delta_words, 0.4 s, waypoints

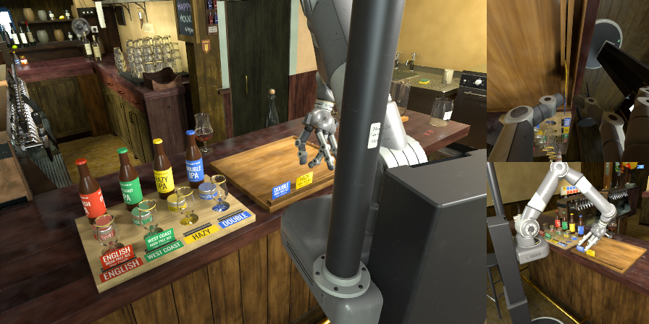R 202 502 972, -27 92 -29, 56 -9 -82, 16, tips 0 -21 176, 30 123 159, 0 18 178, -30 124 157. Base. Camera 622, -2 46 89, 100 4 0

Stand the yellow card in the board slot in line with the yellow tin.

R right 14 down 9 away 13 tipaway 0 open 1t500500500i500502498m500500500r500500501 B500500500
